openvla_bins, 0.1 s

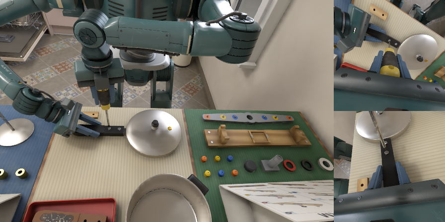R -245 62 655, 68 43 59, 8 76 -64, 33. L -181 -35 547, -14 65 75, 94 -17 31, 31. Base. Camera 584, 13 -65 -75

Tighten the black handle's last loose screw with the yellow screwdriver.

128 128 128 128 128 128 0 128 128 128 133 98 93 1 128 128 128
